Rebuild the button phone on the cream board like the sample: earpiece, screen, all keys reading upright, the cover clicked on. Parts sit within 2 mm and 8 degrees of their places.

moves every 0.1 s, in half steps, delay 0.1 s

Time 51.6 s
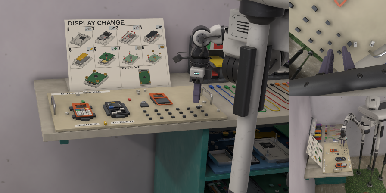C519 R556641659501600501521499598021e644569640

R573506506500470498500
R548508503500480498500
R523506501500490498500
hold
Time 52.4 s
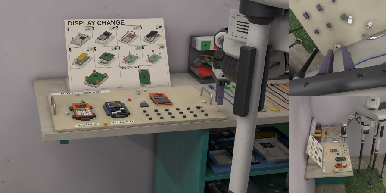C519 R574643660501600500497500600021e655571623

R498528500
R498526498
R500520498
R500512500
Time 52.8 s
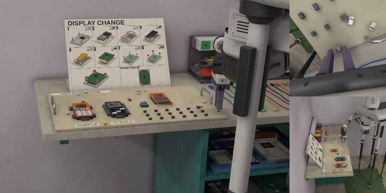C519 R574648660501600500497500600021e655573625

hold
R500502500
R500500500500498500488
R500500500
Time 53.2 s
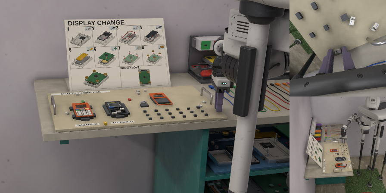C519 R574650660501600500497500600021e655574625

R500500500500500500500
hold
hold
hold
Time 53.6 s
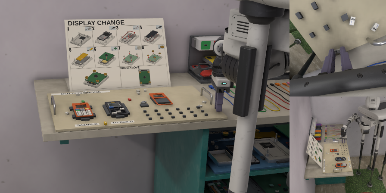C519 R574650660501600500496500600014e655574625

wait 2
R500490500
R496478499500502500500
R479472497500510500500
R454472494500520500500
R420478490500534500500
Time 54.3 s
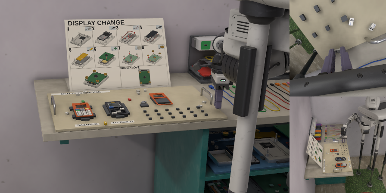C519 R572646660501600500499500600014e654572626

R394486485500544500500
R377494481500552500500
R370498479500556502500
R366500479500558502500e375498600
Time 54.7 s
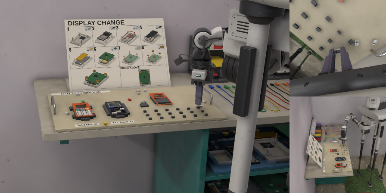C519 R551643657501600500529499596014e639568645

R366500479500558500500
R366500481500558500500
R368500481500558502500
R368500479500558502500
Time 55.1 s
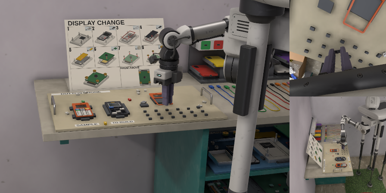C519 R523643653501600500565499576014e611567664

R368500479500558500500
R377504481500554500500
R392508484502548502500
R420512490502534502500
